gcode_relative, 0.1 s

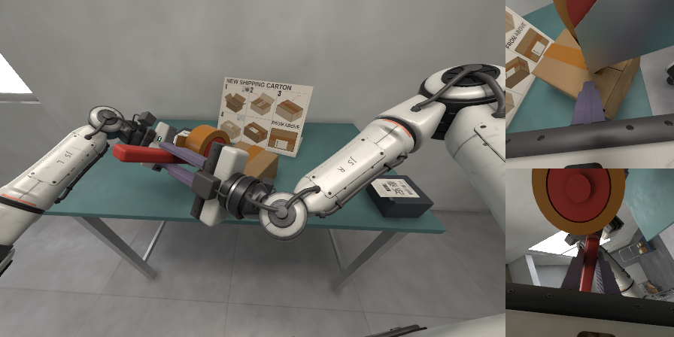R 457 89 1084, 71 70 3, -39 44 -81, 22. L 584 30 942, 2 -76 -65, -96 17 -23, 0. Base. Camera 151 -19 1283, 74 -17 -65, -22 -97 0

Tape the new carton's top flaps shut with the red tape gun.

T1 G91 G1 X-9.0 Y10.2 Z-4.8 A-1.3 B-1.4 C0.2 S0.0
